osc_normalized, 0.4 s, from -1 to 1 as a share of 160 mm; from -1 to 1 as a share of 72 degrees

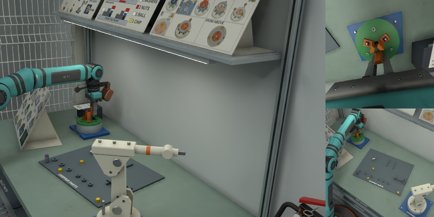R 877 -31 106, 0 0 -100, 32 95 0, 17. Base. Camera -454 -1405 797, 78 54 -33, 58 -81 4

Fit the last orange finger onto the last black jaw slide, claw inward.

[-0.001, -0.005, -0.040, 0.000, 0.000, 0.000, 1.00, 0.000, 0.000, 0.000]
